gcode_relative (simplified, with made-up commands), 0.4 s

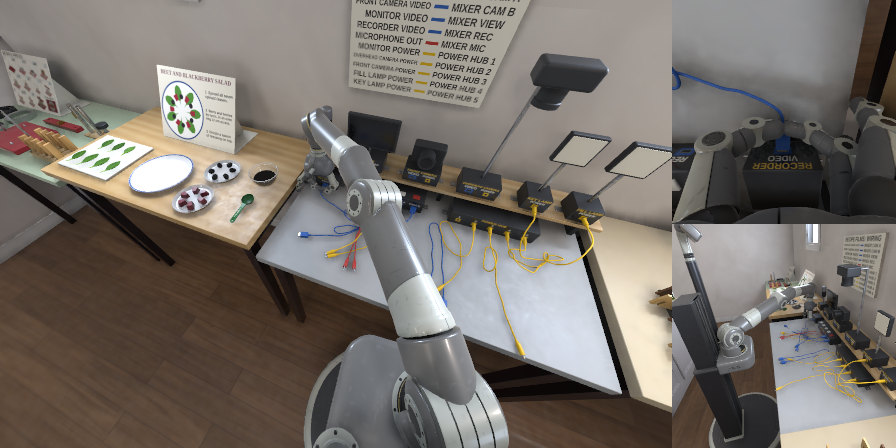R 679 433 23, -5 -2 -100, 19 98 -3, 0, tips 0 -12 159, 30 94 176, 0 8 162, -30 95 177. Base. Head 16 52. Camera 10 177 701, 59 17 -79, 28 -96 0

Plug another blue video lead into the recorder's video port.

G91 G1 X4.5 Y-1.4 Z0.2
